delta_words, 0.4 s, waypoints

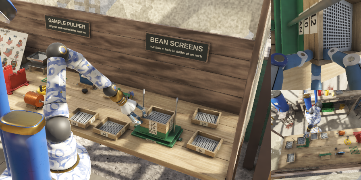R 58 952 1448, 65 76 9, 52 -35 -78, 13, tips 0 -14 144, 13 8 145, -13 8 144. Base. Camera 1859, 1 47 88, 100 -3 0

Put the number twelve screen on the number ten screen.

R right 0 open 5t500497500i503502500m497501500 B500500500
